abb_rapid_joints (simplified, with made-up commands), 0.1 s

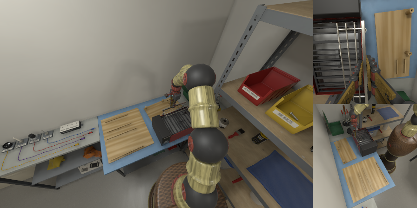R joints 16 29 25 81 0 43 67, 650 -173 235, 1 0 -100, 99 13 1, 8. Torso joints 411. Base. Camera 54 167 1049, 62 -19 -76, -29 -96 0
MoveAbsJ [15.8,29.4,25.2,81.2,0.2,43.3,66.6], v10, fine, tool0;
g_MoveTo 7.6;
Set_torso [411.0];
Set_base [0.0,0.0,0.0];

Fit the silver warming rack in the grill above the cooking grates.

MoveAbsJ [15.8,29.5,25.1,81.1,0.3,43.4,66.5], v10, fine, tool0;
g_MoveTo 17.8;
Set_base [0.2,-0.1,0.0];
